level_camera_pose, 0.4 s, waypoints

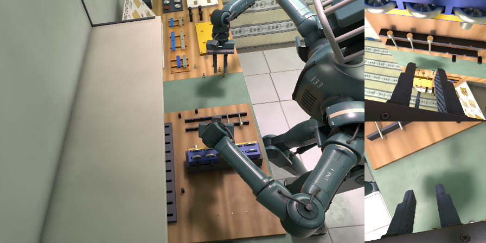R 70 827 951, -4 94 -34, -99 0 12, 28. L 37 826 647, 9 70 70, -99 0 13, 28. Base. Camera 969, -8 77 63, 99 11 0
R518707488496594466401500512028 L509706412509570570401500513028 B500500500

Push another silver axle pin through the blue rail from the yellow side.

R518708483498594466400500504028 L508707410510571570401500513025
